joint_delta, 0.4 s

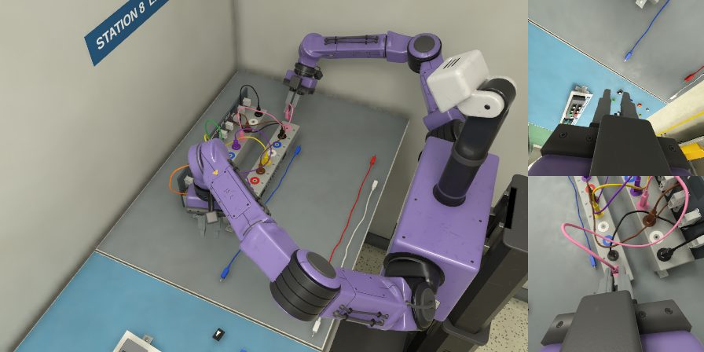R joints 126 61 40 79 -11 -82 -59, 559 -352 106, 9 56 -82, 99 -17 0, 11. L joints 143 33 46 91 -21 -109 4, 520 237 232, 1 18 -98, -93 -35 -7, 21. Torso joints 700. Base. Camera 149 740 1149, 27 -59 -76, -91 -42 0

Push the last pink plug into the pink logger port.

R470499497503489540471489 B500500500
